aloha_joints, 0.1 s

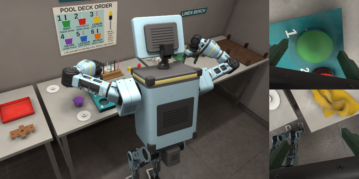R joints 142 85 -97 124 107 -109 41, 332 -413 264, 0 0 -100, 0 -100 0, 110. L joints 124 57 -117 108 -88 73 -59, 463 314 73, 0 0 -100, 95 -30 0, 104. Torso joints 458. Base. Camera -726 571 1086, 69 -34 -64, -38 -92 9
[2.164, 0.990, -2.049, 1.885, -1.530, 1.270, -1.022, 0.94, 2.484, 1.485, -1.691, 2.160, 1.861, -1.905, 0.719, 1.00, 0.458, 0.000, 0.000, 0.000]

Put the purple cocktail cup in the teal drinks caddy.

[2.177, 0.991, -2.041, 1.888, -1.519, 1.286, -1.023, 0.94, 2.485, 1.486, -1.691, 2.160, 1.861, -1.905, 0.719, 1.00, 0.458, 0.000, 0.000, 0.000]
